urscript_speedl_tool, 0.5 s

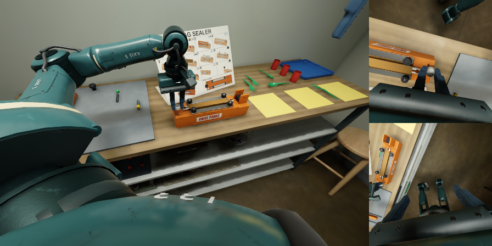R 270 47 198, 0 100 0, 82 0 -57, 110. L -26 321 400, -1 100 0, -96 -1 -27, 20. Base. Head 34 46. Camera 431, 0 72 70, 100 0 0

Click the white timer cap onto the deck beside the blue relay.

speedl(in_tool([0.000, 0.000, 0.000, 0.00, 0.00, 0.00]), a=5) # right
rq_move(0) # right
speedl(in_tool([0.002, -0.005, 0.030, -0.01, 0.00, 0.00]), a=5) # left
rq_move(255) # left
set_base([0.000, 0.000, 0.000])
set_head([0.00, 0.00])
